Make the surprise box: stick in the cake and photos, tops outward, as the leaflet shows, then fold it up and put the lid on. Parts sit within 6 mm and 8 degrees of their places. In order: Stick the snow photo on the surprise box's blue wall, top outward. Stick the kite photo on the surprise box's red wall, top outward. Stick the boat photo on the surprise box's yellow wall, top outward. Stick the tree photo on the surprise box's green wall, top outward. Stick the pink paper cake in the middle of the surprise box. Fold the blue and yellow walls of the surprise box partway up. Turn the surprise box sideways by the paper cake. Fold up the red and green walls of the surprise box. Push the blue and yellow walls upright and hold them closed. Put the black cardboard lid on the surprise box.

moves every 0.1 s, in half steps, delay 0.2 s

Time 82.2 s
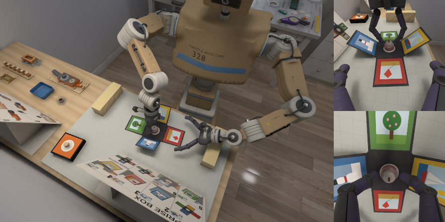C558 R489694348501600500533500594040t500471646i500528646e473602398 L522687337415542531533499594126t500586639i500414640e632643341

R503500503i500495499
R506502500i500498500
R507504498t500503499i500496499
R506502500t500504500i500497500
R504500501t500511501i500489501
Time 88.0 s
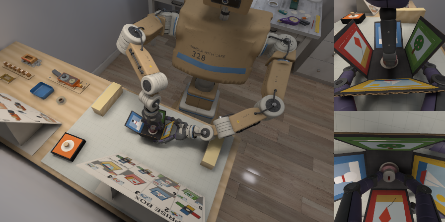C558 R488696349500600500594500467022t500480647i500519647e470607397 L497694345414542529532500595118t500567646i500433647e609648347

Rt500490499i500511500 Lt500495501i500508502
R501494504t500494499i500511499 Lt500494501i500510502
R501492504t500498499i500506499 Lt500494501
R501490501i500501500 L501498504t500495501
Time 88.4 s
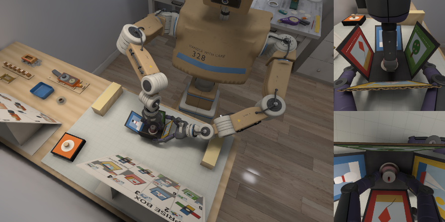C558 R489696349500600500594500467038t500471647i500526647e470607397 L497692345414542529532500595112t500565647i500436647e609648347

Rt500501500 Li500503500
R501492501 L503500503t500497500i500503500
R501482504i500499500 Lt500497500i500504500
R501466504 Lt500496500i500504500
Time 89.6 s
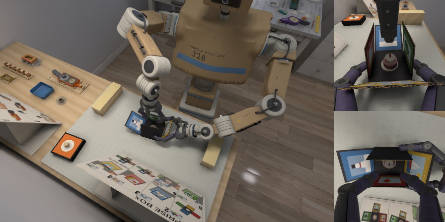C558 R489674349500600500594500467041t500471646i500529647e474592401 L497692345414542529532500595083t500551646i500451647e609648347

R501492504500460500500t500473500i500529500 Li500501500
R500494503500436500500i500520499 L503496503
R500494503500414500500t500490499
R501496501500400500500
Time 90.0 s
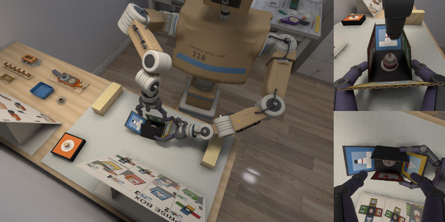C558 R488671349501600500599499487102t500440647i500559647e476590402 L497693345414542529532500595081t500550646i500452647e609648347

R501496501499392501500t500498500i500501500
R500496503499390501500e511496500
R500496503500396500500t500501500 Le496494499
R500496503500412500500e503506494 Li500500499
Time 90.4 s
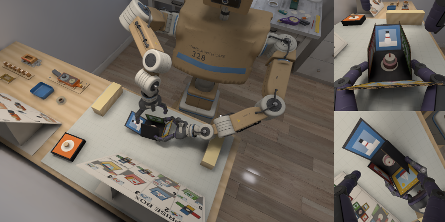C558 R488671349500600500582500557114t500434646i500564646e478587403 L497693345414542529532500595081t500549646i500452647e609648347

R501496504500432500500
R501498504500454500500
R501498504500476500500
Li500500501
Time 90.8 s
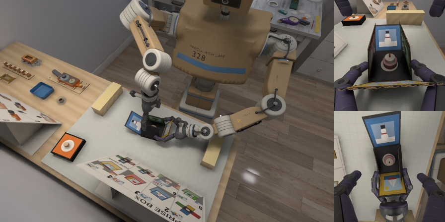C558 R488670349500600500542500591113t500435646i500564647e478587403 L497692345414542529532500595081t500549647i500452646e609647347

hold
hold
Li500501500
hold
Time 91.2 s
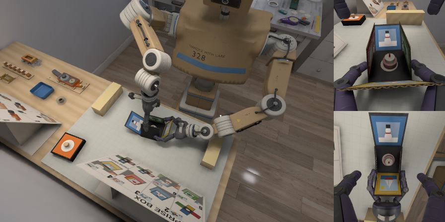C558 R488670349500600500532500595113t500435646i500564647e478587404 L497693345414542529532500595082t500549647i500451647e609647347

hold
R503498503
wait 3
R501512501
R501530501
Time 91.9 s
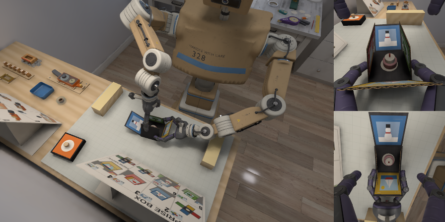C558 R488670349500600500532500595113t500435646i500564647e478587404 L497693345414542529532500595082t500549647i500451647e609647347

R501546504
R501554504t500505500i500495500e483546480
R500558503
R501556501i500495500
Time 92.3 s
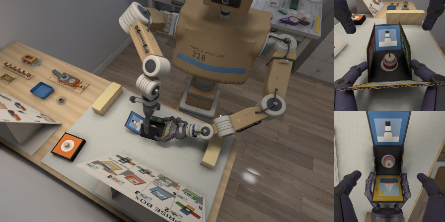C558 R488679349500600501532499595110t500436646i500563647e475592401 L497693346414542529532500595082t500549647i500451647e609647347

R503556503t500502500i500495500
R501554504t500502500
R501544504t500502500
R501530504t500499500i500498500
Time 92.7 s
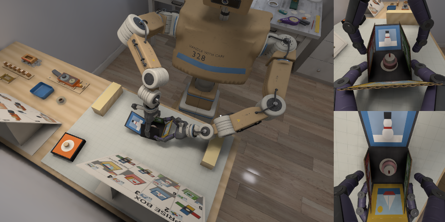C558 R488690349500600501532499595100t500441646i500558647e473599399 L497692345414542529532500595081t500549647i500451647e609647347

R501512501t500502501i500494501
R501502501t500502500i500499500
Ri500501500
hold
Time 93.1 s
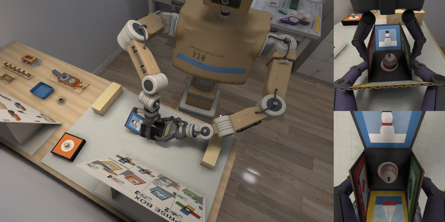C558 R488696349500600500532500595094t500443646i500554647e473603397 L497692345414542529532500595081t500549647i500451647e609647347

hold
L504498501t500501500
L513496498t500511500i500489499
L524494495t500531495i500470494
L544494489t500539488i500459488
L559492485t500530487i500468488
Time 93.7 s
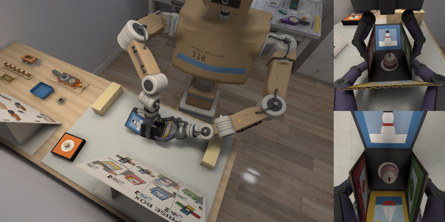C558 R488696349500600500532500595095t500443646i500555647e473603397 L498693345414542529532500595087t500553647i500449647e610647346

L570492482
L573490479
L570492479t500501500
R500496503500498500500 L565492482t500501500e551486494
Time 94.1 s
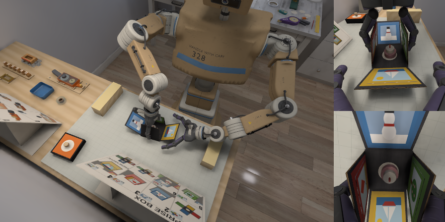C558 R488696349500600500532500595095t500443646i500555647e473603397 L511691341414542529532500595126t500593634i500409635e624647343

R500496503500488500500 L549494489
R500498503500476500500 L534492494t500500499
R501498504500456500500e503506497 L517496497
R500498503500438500500e500510497
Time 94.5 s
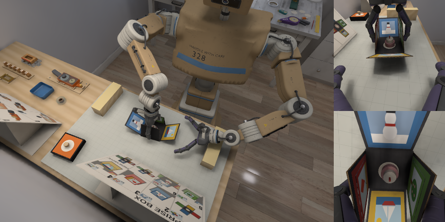C558 R488696348500600500526500597095t500444646i500555647e473603397 L523690337414542529532500595126t500594634i500408635e634645342

R499498504500422500500
R500498503500410500500e503506497
R501496504500402500500
R500498503500398500500e503504497
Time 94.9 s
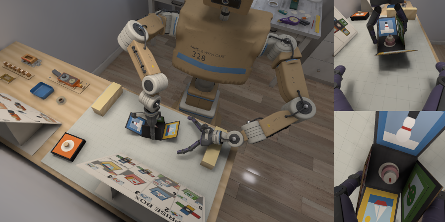C558 R488696349500600501478499598096t500443646i500556647e473603397 L524690337414542529532500595126t500594633i500408635e634645342

R500498503499398499500
R500498503499402499500e503504497
R500498503500414500500e503506497
R500496503500426500500
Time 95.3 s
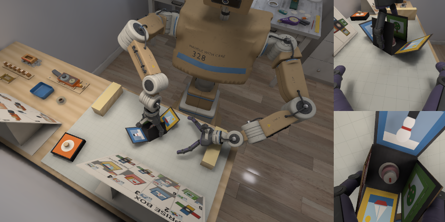C558 R488696349500600500419500558096t500443646i500556647e473603397 L524690337414542529532500595126t500594633i500408635e634645342

R500496503500446500500
R500498503500464500500e504502499
R500498503
R500498503500494500500
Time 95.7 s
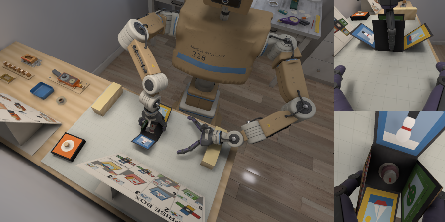C558 R488696349500600500401500514096t500443646i500556647e473602397 L524690337414542529532500595126t500594633i500408635e634645342

hold
hold
L487506507
L472516512500502500500
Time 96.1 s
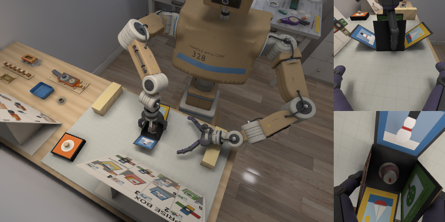C558 R488696349500600501400500509096t500443646i500556647e473602397 L524690337414542529532500595126t500594633i500408635e634645342

L455528518500504500500
L442534522499506499500
L437530525
L437524525500502500500
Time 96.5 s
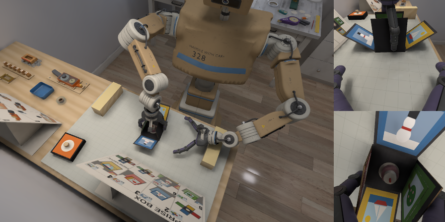C558 R488696349500600501400500509096t500443646i500556647e473602397 L517695339415542531534499594126t500594633i500408635e625648343

L442514525
L447504523
L456498519
L468496513
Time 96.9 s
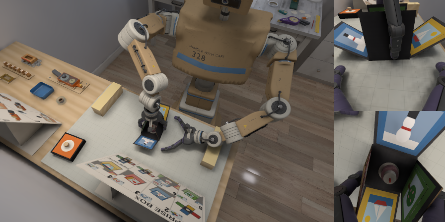C558 R488696349500600500400500509096t500443646i500556647e473602397 L504700344416542533536499593126t500594633i500408635e611651347

L483486509
L496474504
L501468501
L501468501
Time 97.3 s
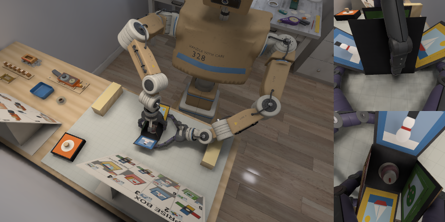C558 R488696349500600501400500509096t500443646i500556647e473602397 L498698346416542533536499593126t500594633i500408635e608650348

L503478503
hold
hold
Lt500495504i500506505
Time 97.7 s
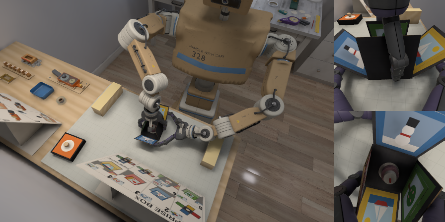C558 R488696349500600501400500509096t500443646i500556647e473602397 L498694346415542533536499593126t500594633i500408635e609648347

Lt500489508i500512508
Lt500489508i500512508
Lt500490507i500512507
Lt500490506i500510506
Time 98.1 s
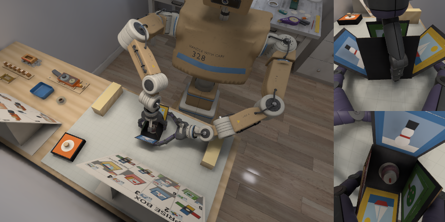C558 R488696349500600501400500509096t500443646i500556647e473602397 L498694346415542533536499593126t500587638i500415640e609648347

Lt500491505i500510504
Lt500492503i500510503
Lt500493501i500511501
Lt500493500i500513500
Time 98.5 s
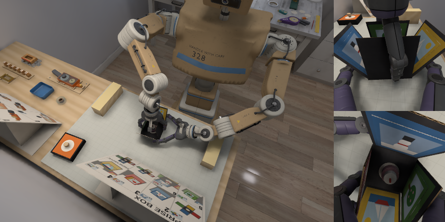C558 R488696349500600501400500509096t500443646i500556647e473602397 L498694346415542533536499593126t500575645i500427646e609648347

Lt500494500i500512500
Lt500490500i500497500
Lt500490500
Lt500502501i500506501
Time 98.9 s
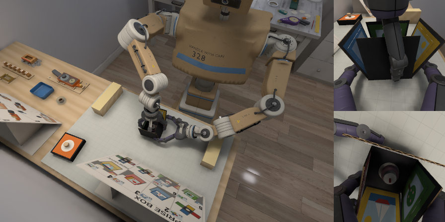C558 R488696349500600500400500509096t500443646i500556647e473602397 L498694346415542533536499593110t500566646i500440646e608648347

Lt500502501i500516501
Lt500500501i500518501
Lt500495501i500513500
Lt500493501i500509500
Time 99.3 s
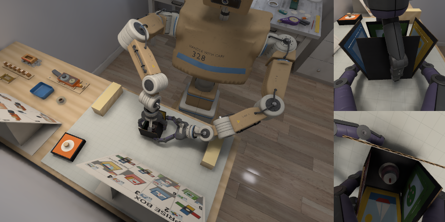C558 R488696349500600501400500509096t500443646i500556647e473602397 L498694346415542533536499593106t500564647i500441647e609648347

Lt500492500i500508500
Lt500491500i500508500
Li500510500
hold
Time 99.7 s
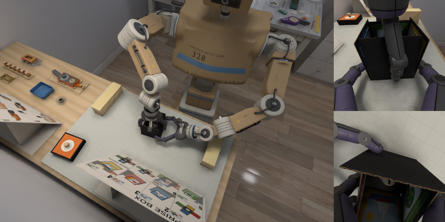C558 R488696349500600500400500509096t500443646i500556647e473602397 L498694346415542533536499593094t500560647i500449647e608648347

hold
R500494503t500493500i500506500
R500490503t500492500
R501484504t500495500
R503476503
R503458503t500501500
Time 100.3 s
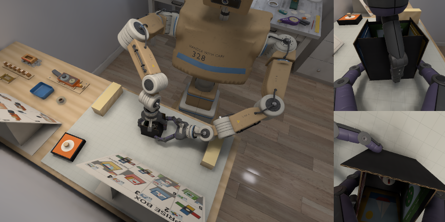C558 R488695349500600501400500509107t500437646i500561647e473601398 L498694346415542533536499593094t500560646i500449647e608648347

R501436501
R500416503
R503404503
R503412503
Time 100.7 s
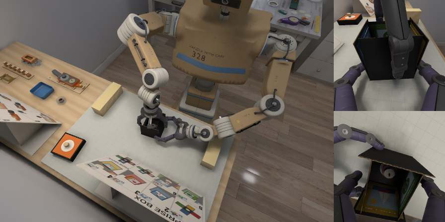C558 R488686349500600500400500509107t500437646i500562647e474594400 L498694346415542533536499593094t500560646i500449647e609648347

R499434504499502501500t500506500i500494500
R483464500496502501500t500512500i500488500
R463482498493504504500t500511500i500488500
R435492492486508509500t500507500i500488500
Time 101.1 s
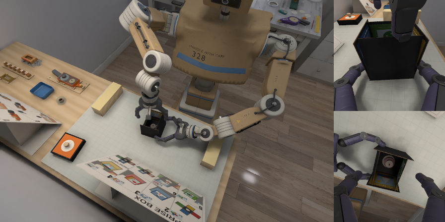C558 R488670348500600499400500510101t500441646i500559647e476587404 L498694346415542533536499593094t500560646i500449647e608648347

R409494490479512510500t500504500i500488500
R392496487473514510500t500504500i500488500e427516532
R384496485470514510500t500506500i500488500e423524534
R384498485470514510500t500508500i500488500e427530535
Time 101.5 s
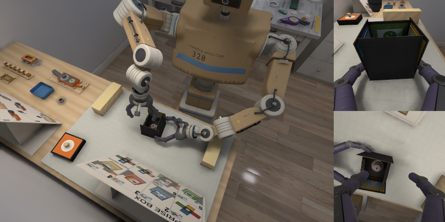C558 R472668346494599488401496516075t500451646i500543647e466587410 L498694346415542533536499593094t500560646i500449647e608648347

R388498486472514512500t500509500i500494500e437532533
R395502485473512510500t500510500i500495500e450530529
R399504480475512509500t500512500i500496500
R398512479473512507500t500502500i500494499
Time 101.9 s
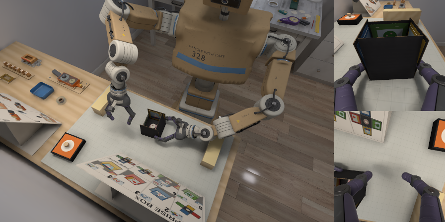C558 R448668342485594470404493527054t500461646i500532647e452593418 L498694346415542532536499593094t500560646i500449647e609648347

R395518479473510507500t500510498i500481495e454552522
R392524479473510507500t500504499i500495499
R391528478473510507500t500513497i500487496
R401528479475510506500t500499501i500509502
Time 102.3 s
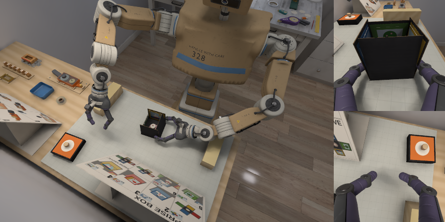C558 R425672338477586455407494536032t500471645i500520644e443602424 L498694346415542532536499593094t500560646i500449647e608648347

R408528480475508506500
R419524483479506505500
R432522484480506503500i500505501
R456514488486504503500
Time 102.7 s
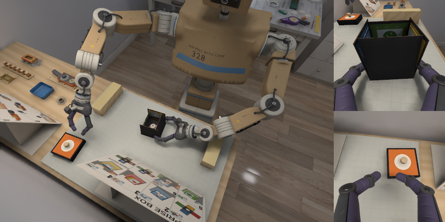C558 R403678333470577443410497543036t500472646i500525646e438611426 L498694346415542532536499593094t500560646i500449647e609648347

R472508492490502502500
R490500496
hold
R504496501499500501500
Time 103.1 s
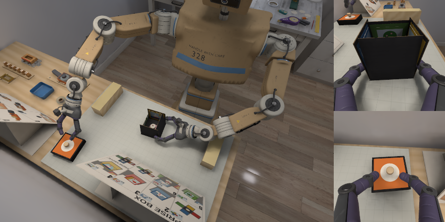C558 R393681331468572438411500546039t500472646i500528646e438616425 L498694346415542532536499593094t500560646i500449647e609648347

hold
hold
hold
hold
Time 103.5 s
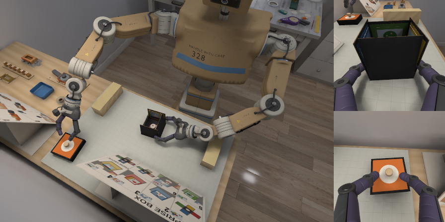C558 R393681331468571437411500546039t500472646i500528646e438616425 L498694346415542533536499593094t500560646i500449647e609648347

R506496503
R507496501
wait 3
R500510497t500502500i500498500
R496526490t500505499i500493499
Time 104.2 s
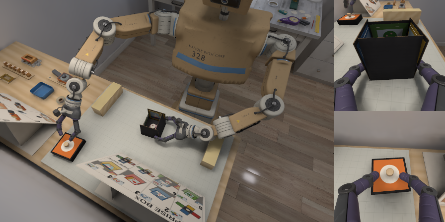C558 R394681330468571437411500546039t500472646i500528646e438616425 L498694346415542533536499593094t500560646i500449647e609648347

R493536485t500501500i500498500
R493538485t500504499i500494499
R496530487t500501500i500499500
R498520493t500504499i500494499
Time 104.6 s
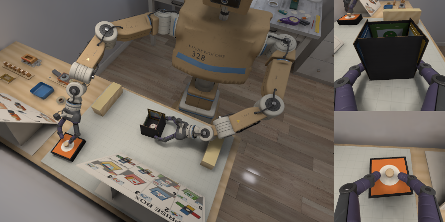C558 R392688328468571437411500546033t500474646i500524646e441622419 L498694346415542533536499593094t500560646i500449647e609648347

R501512496t500501500i500499500
R501506499t500504500i500494499
Rt500503501i500497501
Rt500503501
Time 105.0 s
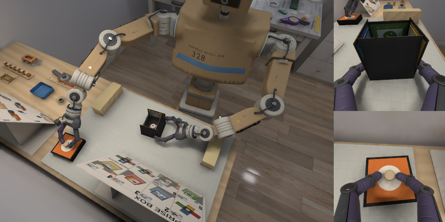C558 R391693325468571437411500546026t500477645i500520645e443626416 L498694346415542533536499593094t500560646i500449647e609648347

Rt500503501i500498501
Rt500505500i500496500
R504496504t500505500i500498500
Rt500503499i500496499
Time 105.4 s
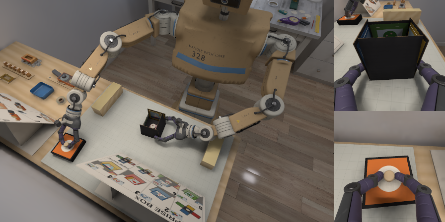C558 R391693325468571437411500546019t500482646i500517647e443626416 L498694346415542533536499593094t500560646i500449647e609648347

Rt500505497i500490496
Rt500508496i500486494
hold
R504494504
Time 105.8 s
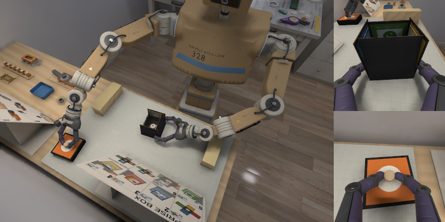C558 R391693325468571437411500546016t500483646i500516646e443626416 L498694346415542533536499593094t500560646i500449647e609648347

R504482504
R504466504
R504452504
R506446506
R517446508
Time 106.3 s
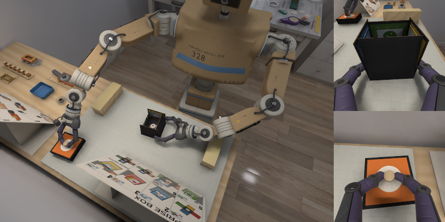C558 R391689325468571437411500546016t500483646i500516646e443623417 L498694346415542533536499593094t500560646i500449647e609648347

R530450512
R550452520
R568454527
R587454534
